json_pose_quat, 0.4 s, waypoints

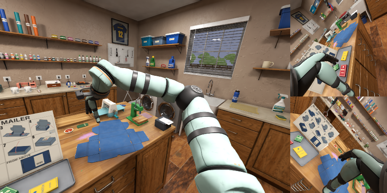R 534 -213 364, 0 0 -100, 100 0 0, 81, tips 13 -10 103, 18 89 104, 3 90 105. L 480 181 201, 2 -6 -100, -70 71 -6, 81, tips 13 10 103, 18 -89 104, 3 -90 105. Base. Head -45 14. Camera 104 -66 585, 66 -69 -30, -71 -71 6
{"right": {"position": [0.534, -0.213, 0.364], "rotation": [0.000, 0.707, 0.707, 0.000], "gripper": 0.081, "thumb": [0.013, -0.010, 0.103], "index": [0.018, 0.089, 0.104], "middle": [0.003, 0.090, 0.105]}, "left": {"position": [0.480, 0.181, 0.201], "rotation": [0.002, 0.377, -0.926, 0.034], "gripper": 0.081, "thumb": [0.013, 0.010, 0.103], "index": [0.018, -0.089, 0.104], "middle": [0.003, -0.090, 0.105]}, "base": [0.000, 0.000, 0.000], "head": [-0.786, 0.244]}

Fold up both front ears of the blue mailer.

{"right": {"position": [0.533, -0.213, 0.364]}, "left": {"position": [0.467, 0.189, 0.167], "rotation": [-0.028, 0.324, -0.942, 0.078]}, "head": [-0.784, 0.245]}
